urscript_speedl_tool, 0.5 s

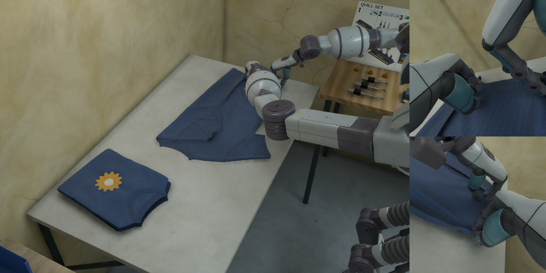R 354 1159 1711, -1 100 0, -90 -1 43, 0, tips 21 45 155, 30 64 155, 6 63 154. L 224 1163 1749, -6 93 37, 15 38 -91, 12, tips 21 -43 152, 30 -75 154, 6 -76 154. Base. Camera 1989, -1 66 75, 100 1 0

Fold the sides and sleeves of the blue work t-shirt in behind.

speedl(in_tool([0.002, -0.017, -0.001, 0.00, 0.00, 0.02]), a=5) # right
rq_move(255) # right
set_thumb([-0.003, -0.023, 0.011]) # right
set_index([0.001, 0.013, 0.006]) # right
set_middle([-0.001, 0.006, 0.004]) # right
speedl(in_tool([-0.001, -0.002, -0.001, 0.00, 0.00, 0.00]), a=5) # left
rq_move(209) # left
set_thumb([0.000, 0.007, 0.002]) # left
set_index([0.000, 0.000, 0.000]) # left
set_middle([0.000, 0.000, 0.000]) # left
set_base([0.000, 0.000, 0.000])
